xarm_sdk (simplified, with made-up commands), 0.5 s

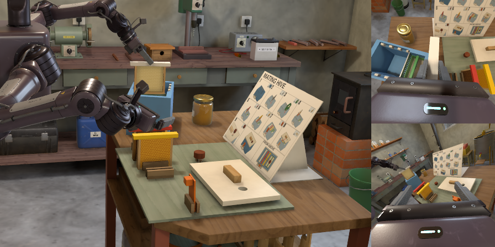R 322 -507 371, 76 63 -15, 56 -76 -34, 110. L 608 223 347, 64 -19 -74, -28 -96 0, 26. Base. Camera -218 -1780 792, 43 85 -31, 90 -43 5
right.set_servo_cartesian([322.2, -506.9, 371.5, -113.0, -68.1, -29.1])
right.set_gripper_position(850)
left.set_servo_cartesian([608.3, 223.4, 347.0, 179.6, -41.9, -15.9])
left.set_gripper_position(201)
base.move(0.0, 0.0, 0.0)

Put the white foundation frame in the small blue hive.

right.set_servo_cartesian([322.5, -506.9, 371.4, -113.1, -68.1, -29.1])
left.set_servo_cartesian([663.3, 335.1, 346.5, 180.1, -42.3, -21.0])
left.set_gripper_position(0)
base.move(0.0, -0.2, 0.0)
